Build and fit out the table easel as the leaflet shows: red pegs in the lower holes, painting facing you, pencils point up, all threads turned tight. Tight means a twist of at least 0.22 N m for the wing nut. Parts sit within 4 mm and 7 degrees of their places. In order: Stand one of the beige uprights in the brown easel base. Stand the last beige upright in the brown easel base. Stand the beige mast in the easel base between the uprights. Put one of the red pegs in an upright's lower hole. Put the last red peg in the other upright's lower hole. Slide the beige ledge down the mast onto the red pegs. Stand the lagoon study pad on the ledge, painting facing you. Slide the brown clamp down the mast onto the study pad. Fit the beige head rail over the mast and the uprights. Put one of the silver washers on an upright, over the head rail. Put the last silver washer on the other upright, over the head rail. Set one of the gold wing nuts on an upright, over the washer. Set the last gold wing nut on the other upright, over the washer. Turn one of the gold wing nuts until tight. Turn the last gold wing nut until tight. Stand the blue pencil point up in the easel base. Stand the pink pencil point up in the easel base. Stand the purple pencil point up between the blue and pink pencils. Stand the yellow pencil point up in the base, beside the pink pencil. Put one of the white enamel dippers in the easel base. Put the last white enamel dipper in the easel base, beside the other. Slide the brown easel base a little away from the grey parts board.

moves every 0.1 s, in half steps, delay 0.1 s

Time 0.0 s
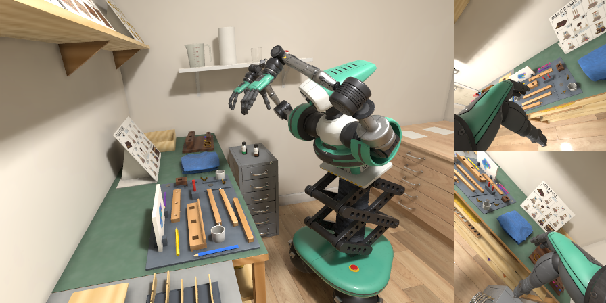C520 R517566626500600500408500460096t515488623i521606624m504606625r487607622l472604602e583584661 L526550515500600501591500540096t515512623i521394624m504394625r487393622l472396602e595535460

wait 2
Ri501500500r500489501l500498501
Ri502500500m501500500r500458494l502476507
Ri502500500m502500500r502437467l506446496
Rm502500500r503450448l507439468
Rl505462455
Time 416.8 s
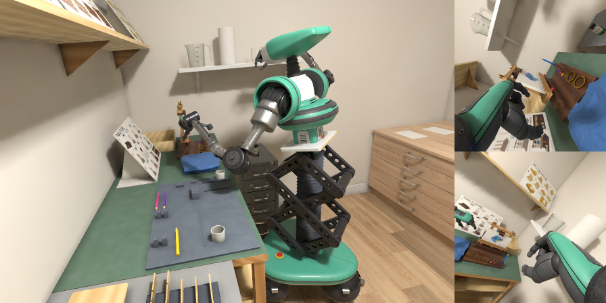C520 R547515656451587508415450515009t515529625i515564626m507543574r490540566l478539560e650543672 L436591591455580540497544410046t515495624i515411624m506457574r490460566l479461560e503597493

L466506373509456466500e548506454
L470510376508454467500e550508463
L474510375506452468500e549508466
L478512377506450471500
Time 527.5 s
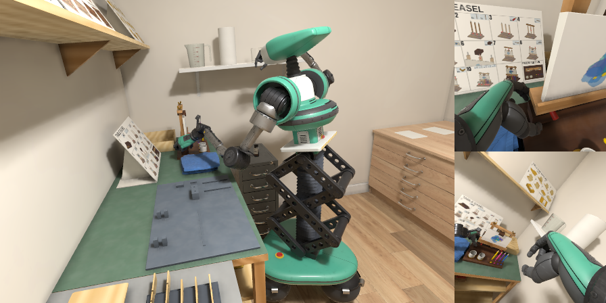C520 R547515656451587508415450515009t515529625i515564626m507543574r490540566l478539560e650543672 L428620619483576563598505520058t515490624i524417625m507417625r490460566l478461559e503605521

hold
hold
hold
Lt500495500i500505500m500505500
hold
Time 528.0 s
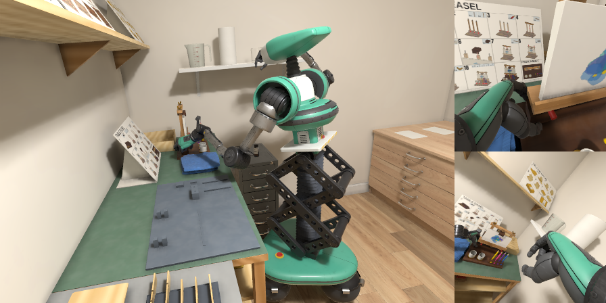C520 R547515656451587508415450515009t515529625i515564626m507543574r490540566l478539560e650543672 L428621620483576563598505520057t515490624i524417625m507417625r490460566l478461559e503605522

L500500500t500495500i500505500m500505500
Lt500496500i500505500m500505500
Lt500496500i500505500m500505500
Lt500496500i500505500m500505500
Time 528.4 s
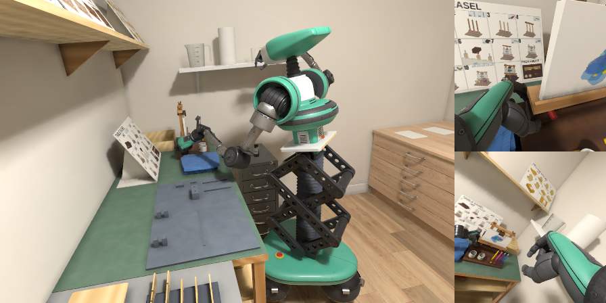C520 R547515656451587508415450515009t515529625i515564626m507543574r490540566l478539560e650543672 L428621620483576563598505520044t515484624i524424625m507424625r490460566l478461559e503605522

Lt500496500i500499500m500502500
Li499502500
Lt501485497i499507499m499507498r500500498l501500498
Lt502475494i499513497m499512496r500500497
L501500502t502473492i499515496m499514495l501499497
L501500504t502472492i499516496m500516495r500500497
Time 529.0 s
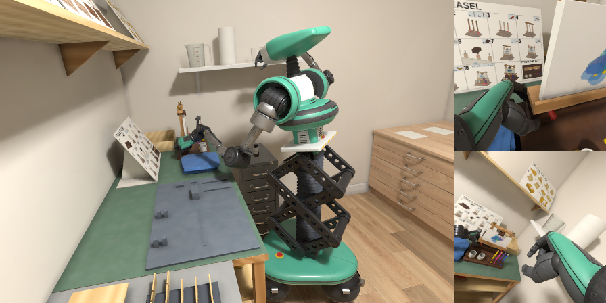C520 R547515656451587508415450515009t515529625i515564626m507543574r490540566l478539560e650543672 L428621620483576563598505520038t515480624i524426625m506426625r490460563l479461557e503605522

L503498508i498516497r500500497l501500498
L505498514l500500498
L507498522m499515496r500500497l500500498
L510500530
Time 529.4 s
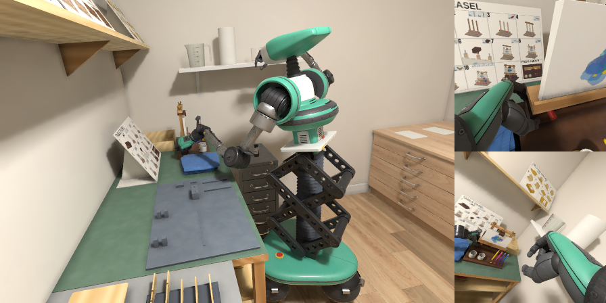C520 R547515656451587508415450515009t515529625i515564626m507543574r490540566l478539560e649543672 L428621620483576563598505520038t514479624i523426625m507426625r490460561l479460555e503605523

L512500536t505473492r500499497l500499498
L513500540501504502500
L514500542
L515500544t507474493m500517495r500499499l500499498
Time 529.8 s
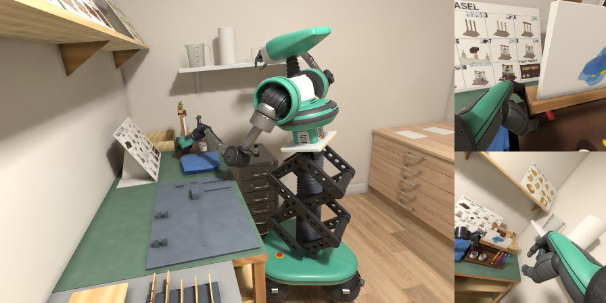C520 R547515655451587509415450515009t515529625i515564626m507543574r490540566l478539560e649543672 L428621623483576563598505521038t512478624i523425626m506425625r490459558l479459553e503605526

L515500544
L513500540
L511500534500502500500r499499499e496492521
L511500534
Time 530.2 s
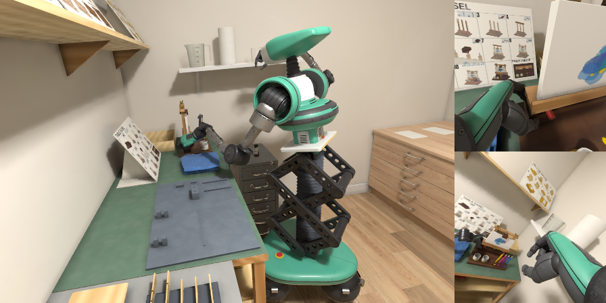C520 R547515656451587508415450515009t515529625i515564626m507543574r490540566l478539560e650543672 L430621630483576563598506520038t513479624i523425626m506426626r490458557l478458551e503604532

L511500532
L511500532
L510500527
L510500523502504499500
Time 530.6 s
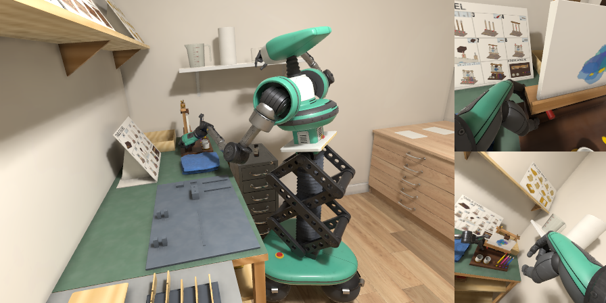C520 R547515656451587509415450515009t515529625i515564626m507543574r490540566l478539560e650543672 L431621634483576563598506520038t514479624i523425626m506426626r490457556l478458551e503603534

L508500517
hold
hold
hold
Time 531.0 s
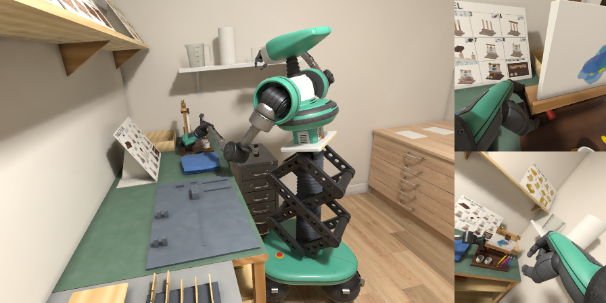C520 R547515656451587509415450515009t515529625i515564626m507543574r490540566l478539560e650543672 L431621635484576563598505519038t514479624i523425626m506426625r490457556l478458551e503603535

hold
hold
L501500502500500500500
hold
